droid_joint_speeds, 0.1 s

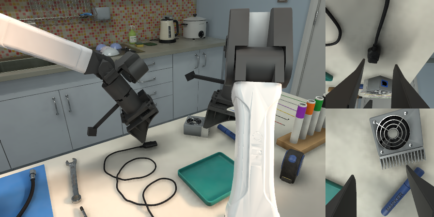R joints 2 39 65 74 80 98, 507 -211 71, 1 17 -98, 100 -10 -1, 75. L joints 41 28 91 29 83 -18, 418 -17 41, 31 -43 -85, 86 50 6, 43. Camera -135 -246 412, 87 24 -43, 26 -97 -3

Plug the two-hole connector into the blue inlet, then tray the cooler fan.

[0.01, 0.61, -0.96, 0.28, 0.01, -0.12, 0.00, 0.01, 0.01, 0.02, -0.10, -0.10, 0.17, 0.43]
